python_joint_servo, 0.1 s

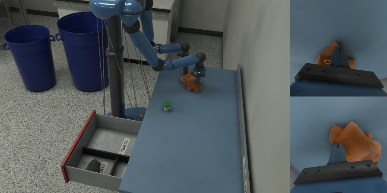R joints -19 26 80 -1 -103 -67, 572 -56 250, 6 0 -100, -100 8 -6, 3. L joints -14 2 108 5 -100 -43, 460 102 222, 14 -12 -98, 85 52 5, 3. Torso joints 734. Base. Camera 515 -1802 1458, -16 76 -63, 97 22 2
right.servo_j([-0.323, 0.446, 1.405, -0.022, -1.798, -1.176])
right.gripper.move(0.003)
left.servo_j([-0.244, 0.030, 1.881, 0.086, -1.747, -0.756])
left.gripper.move(0.003)
torso.move(0.734)
base.move(0.000, 0.000, 0.000)

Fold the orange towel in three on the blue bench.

right.servo_j([-0.328, 0.429, 1.428, -0.029, -1.796, -1.173])
right.gripper.move(0.000)
left.servo_j([-0.255, 0.018, 1.892, 0.079, -1.738, -0.748])
left.gripper.move(0.004)
